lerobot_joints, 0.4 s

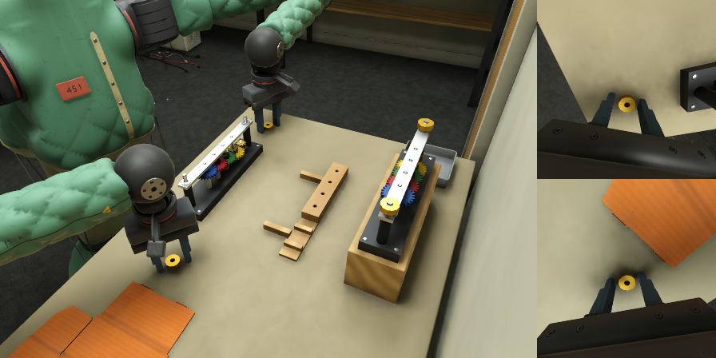R joints 89 47 -88 122 90 -91 -84, 639 -135 13, 0 0 -100, -35 -94 0, 40. L joints 103 73 -102 145 92 -87 61, 465 293 14, 0 0 -100, -17 -98 0, 40. Torso joints 466. Camera 1104 -323 606, -55 52 -66, 71 70 -5
{"right_j1.pos": 89.5, "right_j2.pos": 46.6, "right_j3.pos": -88.0, "right_j4.pos": 121.9, "right_j5.pos": 90.1, "right_j6.pos": -91.2, "right_j7.pos": -83.9, "right_grip.pos": 37, "left_j1.pos": 102.7, "left_j2.pos": 73.3, "left_j3.pos": -101.9, "left_j4.pos": 144.5, "left_j5.pos": 91.9, "left_j6.pos": -87.2, "left_j7.pos": 60.7, "left_grip.pos": 36, "t1.pos": 465.5}

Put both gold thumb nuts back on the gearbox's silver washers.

{"right_j1.pos": 89.4, "right_j2.pos": 46.6, "right_j3.pos": -88.0, "right_j4.pos": 122.0, "right_j5.pos": 90.0, "right_j6.pos": -91.2, "right_j7.pos": -83.9, "right_grip.pos": 37, "left_j1.pos": 102.5, "left_j2.pos": 73.4, "left_j3.pos": -101.9, "left_j4.pos": 144.6, "left_j5.pos": 91.6, "left_j6.pos": -87.1, "left_j7.pos": 60.7, "left_grip.pos": 36, "t1.pos": 465.6}
